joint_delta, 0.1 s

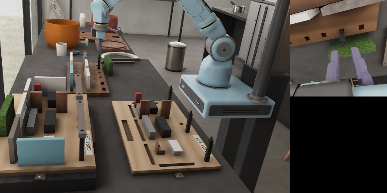R joints 11 39 -14 94 -4 57 -45, 575 -189 124, 0 0 -100, 0 -100 0, 22. Torso joints 499. Base. Camera 719 1223 508, -24 -89 -40, -97 22 11

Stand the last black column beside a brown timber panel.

R501505501502504491502500 B500500500
